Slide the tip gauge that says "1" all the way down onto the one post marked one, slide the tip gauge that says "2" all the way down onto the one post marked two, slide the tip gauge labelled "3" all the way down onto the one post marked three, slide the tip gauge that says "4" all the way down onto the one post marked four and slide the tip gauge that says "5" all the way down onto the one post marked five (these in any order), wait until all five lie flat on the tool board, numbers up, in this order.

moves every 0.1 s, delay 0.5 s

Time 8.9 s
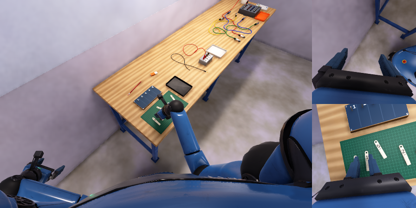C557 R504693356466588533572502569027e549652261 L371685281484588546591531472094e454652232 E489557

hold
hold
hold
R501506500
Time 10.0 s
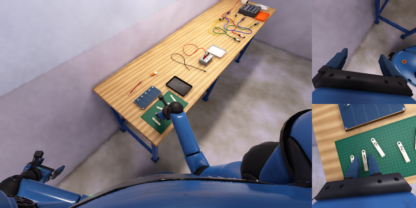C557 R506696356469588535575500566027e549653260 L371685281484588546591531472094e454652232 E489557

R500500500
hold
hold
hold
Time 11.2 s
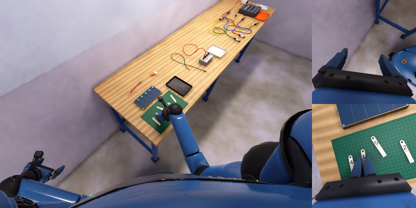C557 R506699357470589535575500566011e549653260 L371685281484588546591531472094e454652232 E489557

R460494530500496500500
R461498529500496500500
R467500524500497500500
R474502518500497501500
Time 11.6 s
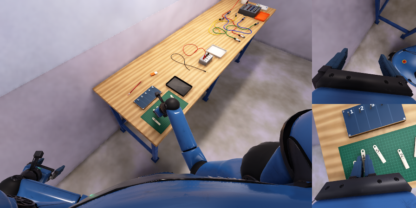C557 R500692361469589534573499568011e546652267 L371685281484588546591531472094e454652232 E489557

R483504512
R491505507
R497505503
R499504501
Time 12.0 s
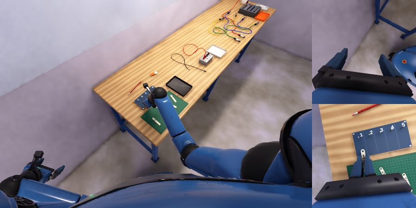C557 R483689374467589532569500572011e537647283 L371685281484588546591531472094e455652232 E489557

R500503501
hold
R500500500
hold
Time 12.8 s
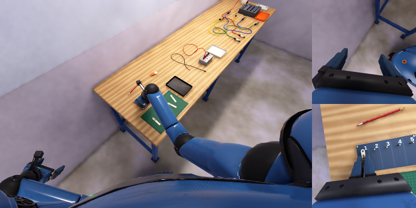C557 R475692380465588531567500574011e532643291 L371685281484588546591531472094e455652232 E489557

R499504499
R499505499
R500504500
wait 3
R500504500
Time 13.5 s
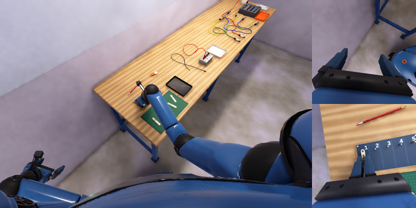C557 R474693380465589531567500574011e532643291 L371685281484588546591531472094e454652232 E489557

R500507500
R500507500
R500505500500499500517
hold
hold
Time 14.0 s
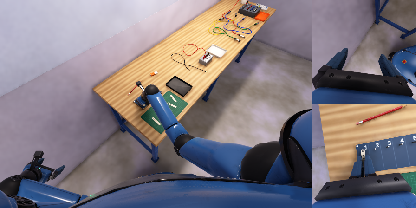C557 R474694380465588531567500574011e532643291 L371685281484588546591531472094e454652232 E489557

hold
hold
hold
R501500501
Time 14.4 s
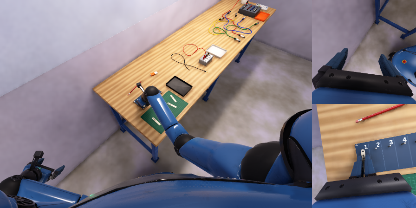C557 R474697380465588531567500574011e532643291 L371685281484588546591531472094e455652232 E489557

R503495501
R507490500
R515487499501499500500
R524486499501498500500
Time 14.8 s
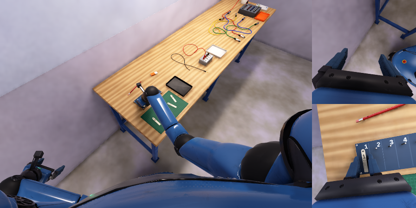C557 R474697380465589531567500575028e532643291 L371685281484588546591531472094e455652232 E489557

R533488499500497500500
R540491499500496500500
R543496499500495501500
R543499499501496501500
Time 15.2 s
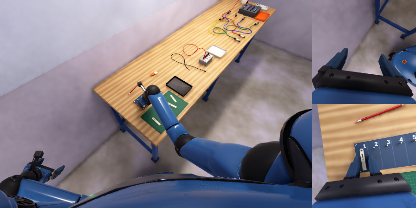C557 R478693380465588531566500575028e534644290 L371685281484588546591531472094e455652232 E489557

R544500499501496500500
R543500499500496500500
R543500499500496500500
R542501499500496500500
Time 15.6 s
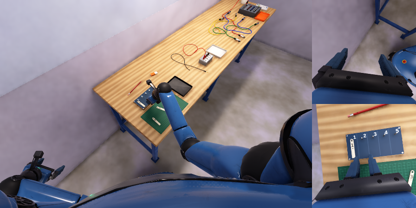C557 R492689379463588530563500578028e539646287 L371685281484588546591531472094e454652232 E489557

R536506499500497500500
R528510499500498500500
R518510499500498500500
R510507500
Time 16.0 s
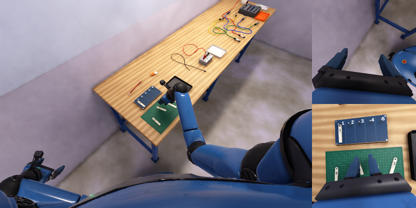C557 R511689379460587528557500582028e546648284 L371685281484588546591531472094e454652232 E489557

R504504500
R501501500
hold
R500500500
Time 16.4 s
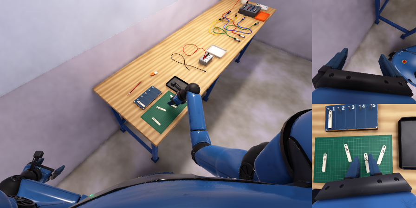C557 R526692378459587527554500584028e550648283 L371685281484588546591531472094e454652232 E489557

hold
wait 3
R500505500
R500510499
R500512499500501501500
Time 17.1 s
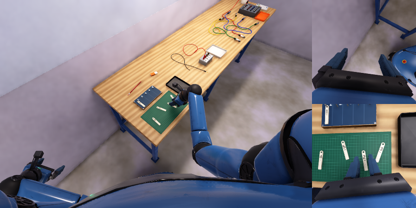C557 R527694378459587526553500585028e551648283 L371685281484588546591531472094e454652232 E489557

R500510500
R500506500
R500503500
hold
hold
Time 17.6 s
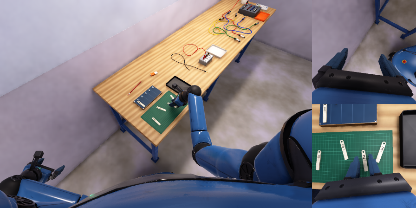C557 R527697378459587527554500584028e551648283 L371685281484588546591531472094e455652232 E489557

R500500500500500500472
hold
hold
hold
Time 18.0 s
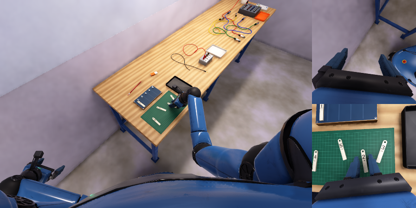C557 R527699378458587527554500584028e551648283 L371685281484588546591531472094e455652232 E489557

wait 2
R499499500
R497493500
R493486501
R484481503500501500500
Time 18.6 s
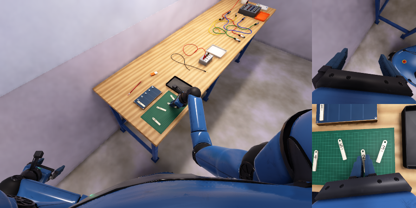C557 R527699378458587527554500584011e551648283 L371685281484588546591531472094e454652232 E489557

R475480505500503500500
R465484507500504500500
R457489508500504500500 L500500500
R454494509500504500500
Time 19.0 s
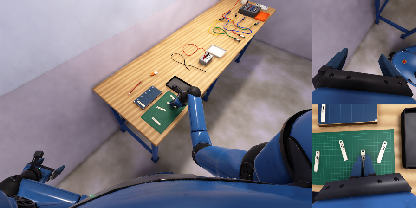C557 R526697378458587527554500584011e551648282 L371685281484588546591531472094e454652232 E489557

R454497508500505500500
R454499508500505501500
R455500508500504501500
R462501507501504500500
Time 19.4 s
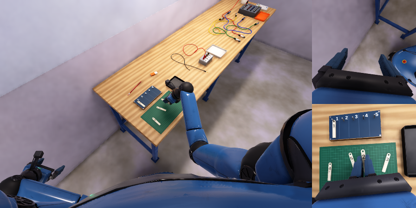C557 R514690381460587529558500582011e548648285 L371685281484588546591531472094e454652232 E489557

R470502505501503500500
R481504503500502500500
R489505502
R495505501
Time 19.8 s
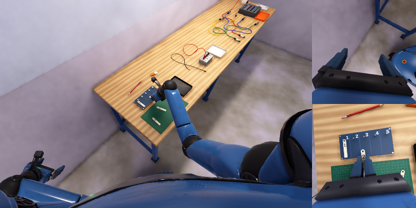C557 R493689385462587531563500577011e541645290 L371685281484588546591531472094e455652232 E489557

R498504500
R500502500
R500502500
hold
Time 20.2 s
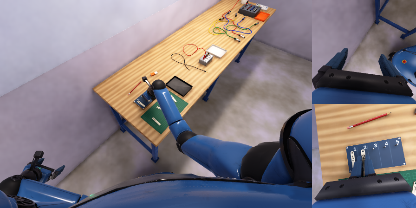C557 R482690387463587533567500575011e535642294 L371685281484588546591531472094e455652232 E489557

hold
hold
R500500500
R500501500
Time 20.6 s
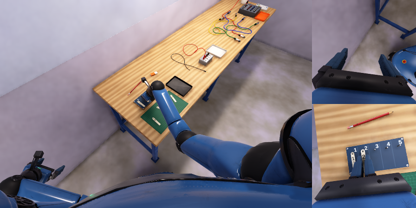C557 R481692387463587533567500575011e534642294 L371685281484588546591531472094e455652232 E489557

R500503500
R500504500
hold
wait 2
R500504499
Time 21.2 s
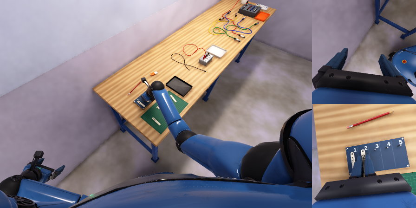C557 R481693387463587533567500575011e534642294 L371685281484588546591531472094e455652232 E489557

R500507499
R500507500
R500505500500500500517
hold
hold
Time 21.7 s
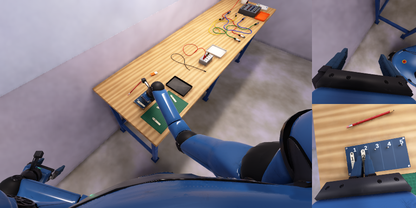C557 R481694387463587533567500575011e534642294 L371685281484588546591531472094e455652232 E489557

hold
R500500500
hold
R501499500
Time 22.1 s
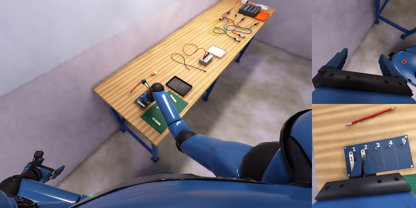C557 R481697387463587533566500575011e534642294 L371685281484588546591531472094e455652232 E489557

R503495501500501500500
R508490501500502500500
R517486502500504501500
R528486503501505501500
R539489504501507500500
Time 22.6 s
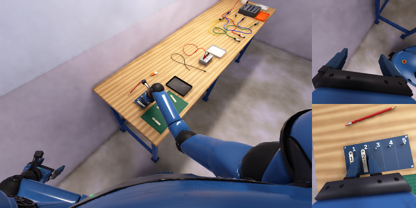C557 R481697387463587533566500575028e534642294 L371685281484588546591531472094e455652232 E489557

R547492506500509500500
R550496506500510501500
R550499506501510501500
R550500506501510500500
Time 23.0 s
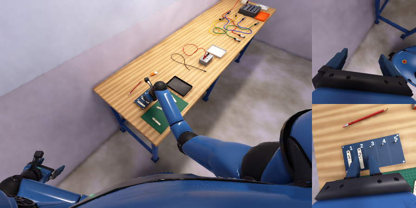C557 R487692388464587535570500572028e536643293 L371685281484588546591531472094e455652232 E489557

R549500506501510500500
R541505505500508500500
R532509504500506500500
R521510503501504500500
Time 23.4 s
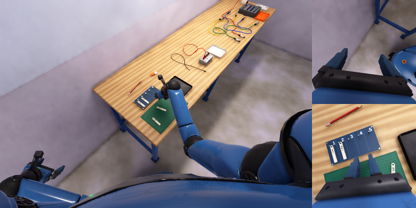C557 R507689390468586540579501562028e542645289 L371685281484588546591531472094e454652232 E489557

R512508501500503499500
R505504500
R501501500
hold
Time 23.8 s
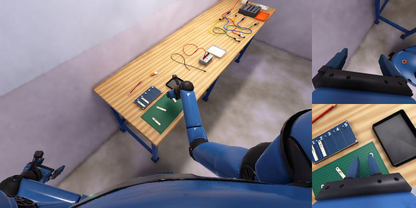C557 R526691392473586544586501551028e548647287 L371685281484588546591531472094e454652232 E489557

hold
R500505500501500500500
R500511500
R500512499
